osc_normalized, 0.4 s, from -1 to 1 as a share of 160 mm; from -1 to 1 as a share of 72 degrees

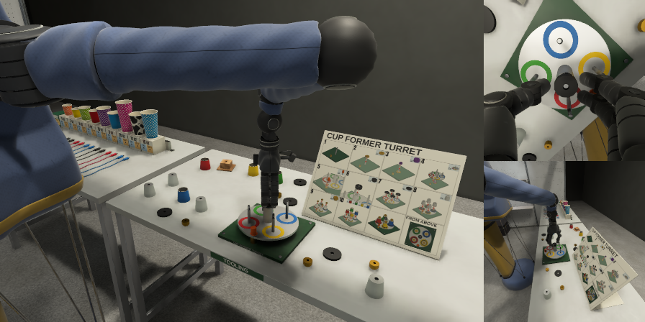R 621 -438 133, 0 -1 -100, -83 -56 1, 42, tips 0 -33 177, 15 32 178, -15 32 178. Base. Camera -248 -944 710, 75 53 -40, 57 -82 -2

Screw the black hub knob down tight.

[-0.010, 0.010, -0.004, 0.004, 0.003, 0.571, 0.45, 0.000, 0.000, 0.000, 0.000, 0.000, 0.000, 0.000, 0.000, 0.000, 0.000, 0.000, 0.000]
